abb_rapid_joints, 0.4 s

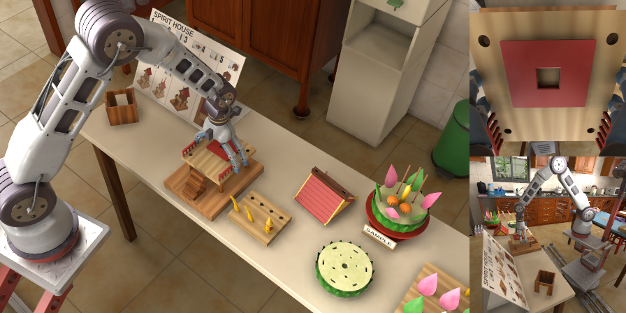R joints 27 37 108 0 35 74, 740 -245 903, 0 0 -100, -20 -98 0, 126, tips 19 -80 142, 18 83 141, -18 83 141, -18 -81 141. Torso joints 445. Base. Camera -48 -718 1997, 56 30 -77, 48 -88 1
MoveAbsJ [27.4,36.8,108.4,0.2,34.8,73.6], vmax, fine, tool0;
g_MoveTo 126.1;
Set_thumb [18.5,-80.0,142.4];
Set_index [18.4,82.9,140.5];
Set_middle [-18.4,82.6,140.8];
Set_ring [-18.4,-80.5,141.4];
Set_torso [444.6];
Set_base [0.0,0.0,0.0];

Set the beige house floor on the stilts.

MoveAbsJ [27.4,37.2,108.4,0.2,34.4,73.7], vmax, fine, tool0;
Set_thumb [18.5,-47.0,150.4];
Set_index [18.4,44.9,150.5];
Set_middle [-18.4,40.3,150.9];
Set_ring [-18.4,-39.3,149.9];
Set_base [0.1,0.2,0.0];
